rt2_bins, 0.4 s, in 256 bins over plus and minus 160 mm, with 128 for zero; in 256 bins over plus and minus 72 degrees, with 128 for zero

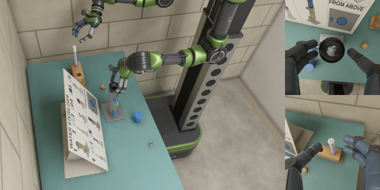R 612 -121 264, 70 33 -63, 42 -91 0, 40, tips 0 -29 145, 12 28 146, -12 28 146. L 482 190 213, 38 4 -93, 9 -100 -1, 57, tips 0 38 145, 12 -37 147, -12 -36 147. Camera 675 982 1174, -25 -58 -78, -96 25 12

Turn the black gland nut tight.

0 128 128 128 128 128 128 174 128 128 128 128 128 128 128 128 128 129 127 128 128 128 192 137 128 128 128 128 128 128 128 128 128
